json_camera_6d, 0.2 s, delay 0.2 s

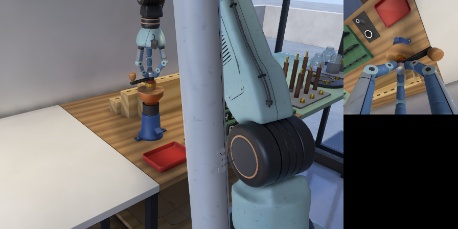R -71 -140 1052, -3 91 42, -94 -16 29, 18, tips 0 -17 147, 15 9 146, -15 8 146. Base. Camera 552, 3 -91 -42
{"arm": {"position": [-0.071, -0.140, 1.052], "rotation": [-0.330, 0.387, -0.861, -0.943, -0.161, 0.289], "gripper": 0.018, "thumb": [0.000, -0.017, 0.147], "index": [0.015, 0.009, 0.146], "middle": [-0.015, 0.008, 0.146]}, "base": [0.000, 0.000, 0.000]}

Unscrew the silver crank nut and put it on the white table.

{"arm": {"position": [-0.070, -0.140, 1.052], "rotation": [0.597, 0.350, -0.722, -0.802, 0.230, -0.551], "gripper": 0.003, "thumb": [0.000, -0.007, 0.142], "index": [0.003, -0.001, 0.139], "middle": [-0.003, 0.001, 0.140]}, "base": [0.000, 0.000, 0.000]}
